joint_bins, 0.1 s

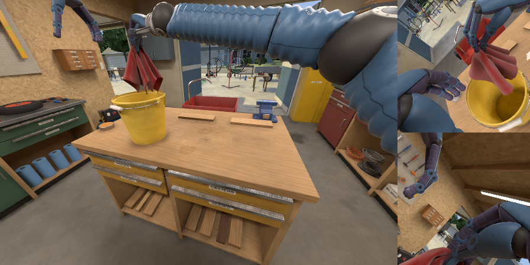R joints 125 -7 -85 68 -121 18 -126, 714 518 1375, 35 72 -59, 27 53 80, 3, tips 15 24 144, 23 42 143, 5 42 143, -10 42 138. L joints 10 118 33 88 113 -86 13, 555 614 1397, 0 0 -100, -100 0 0, 116, tips 15 27 139, 23 -111 142, 6 -111 142, -11 -112 137. Torso joints 249. Camera 143 37 1316, 82 30 -49, 32 -95 -4

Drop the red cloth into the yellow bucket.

131 119 120 114 141 118 121 0 128 128 128 128 128 128 128 128 128 128 128 128 128 128 128 128 128 128 128 255 128 128 128 128 128 128 128 128 128 128 128 128 128
